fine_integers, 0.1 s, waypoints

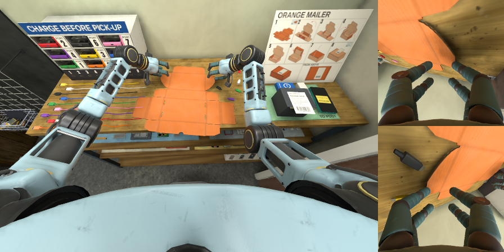R 675 -138 899, 49 49 -72, -20 87 45, 35, tips 18 -27 132, 19 23 131, -19 23 131, -19 -23 131. L 699 121 900, 51 -47 -72, 35 88 -32, 34, tips 18 27 132, 19 -23 131, -19 -23 131, -19 23 131. Base. Camera 120 -1 1352, 48 -1 -88, -2 -100 0
67495,-13844,89900,-860,24920,6775,3456,1831,-2745,13192,1857,2331,13093,-1857,2288,13079,-1857,-2288,13079,69879,12100,89965,3201,24311,-5689,3439,1829,2719,13161,1857,-2340,13098,-1857,-2287,13090,-1857,2330,13108,0,0,0

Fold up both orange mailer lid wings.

67515,-13570,89874,-827,24868,6905,1813,1886,-1323,12888,1857,2353,13096,-1857,2293,13074,-1857,-2293,13074,69867,11675,89956,3067,24275,-5811,2035,1935,1267,12812,1857,-2307,13149,-1857,-2260,13051,-1857,2287,13147,-21,12,-6
